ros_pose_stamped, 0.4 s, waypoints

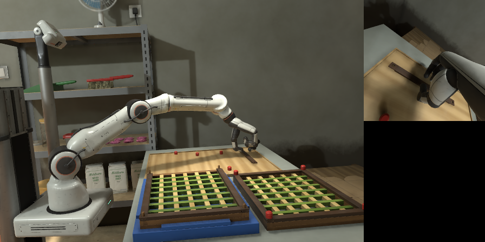R 829 387 785, 1 0 -100, 99 10 1, 10, tips 24 45 154, 25 89 157, 9 62 105, -14 58 94, -30 56 84. Base. Camera 593 -1077 1171, -6 99 -14, 100 5 -6
pose: {position: {x: 0.8285, y: 0.3868, z: 0.7851}, orientation: {x: 0.670, y: 0.743, z: 0.003, w: 0.006}}
gripper: {position: 0.0096}
thumb: {thumb_x: 0.0241, thumb_y: 0.0446, thumb_z: 0.1545}
index: {index_x: 0.0248, index_y: 0.0895, index_z: 0.1568}
middle: {middle_x: 0.0090, middle_y: 0.0616, middle_z: 0.1054}
ring: {ring_x: -0.0137, ring_y: 0.0576, ring_z: 0.0937}
little: {little_x: -0.0301, little_y: 0.0557, little_z: 0.0845}
base: {forward: 0.0000, left: 0.0000, turn_left: 0.000}

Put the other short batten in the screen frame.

pose: {position: {x: 0.8289, y: 0.3852, z: 0.7855}, orientation: {x: 0.670, y: 0.742, z: 0.003, w: 0.006}}
gripper: {position: 0.0091}
thumb: {thumb_x: 0.0242, thumb_y: 0.0440, thumb_z: 0.1545}
index: {index_x: 0.0243, index_y: 0.0890, index_z: 0.1567}
middle: {middle_x: 0.0092, middle_y: 0.0618, middle_z: 0.1048}
ring: {ring_x: -0.0137, ring_y: 0.0577, ring_z: 0.0930}
little: {little_x: -0.0299, little_y: 0.0562, little_z: 0.0841}
